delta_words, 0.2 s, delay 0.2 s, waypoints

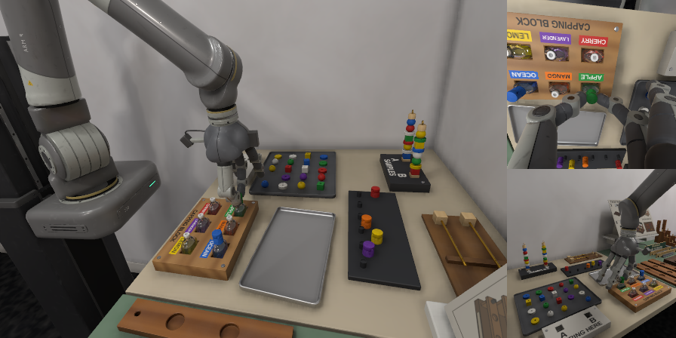R -71 313 540, 2 100 7, 25 -7 96, 14, tips 0 -19 175, 30 100 175, 0 18 177, -30 99 175. Base. Camera 391, -5 43 90, 99 11 0

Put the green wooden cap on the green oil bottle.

R left 1 down 1 cw 23 close 13t500510496i500500500m500484494r500500500 B500500500
